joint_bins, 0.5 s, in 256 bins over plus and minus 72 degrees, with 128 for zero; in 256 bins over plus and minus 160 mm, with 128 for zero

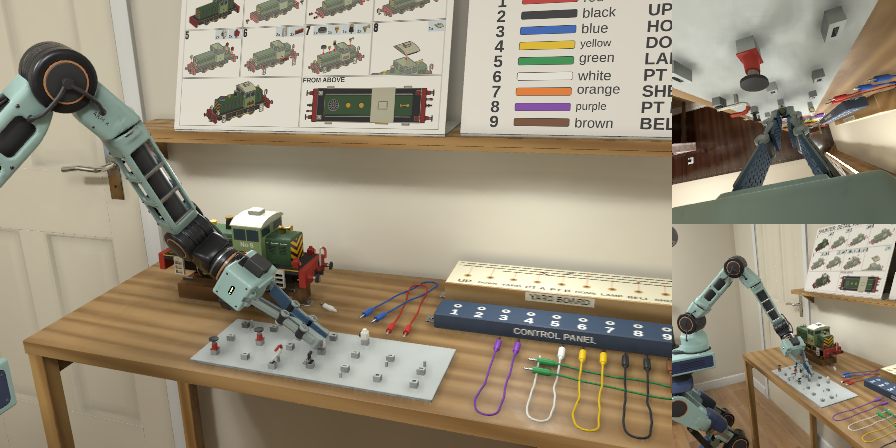R joints 41 41 11 114 -104 52 -34, 410 -460 842, 0 -82 -57, 100 1 -1, 11. Torso joints 273. Base. Camera -535 -928 1376, 87 38 -31, 39 -92 -5

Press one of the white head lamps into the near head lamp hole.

130 125 131 128 130 129 124 0 128 128 128 128
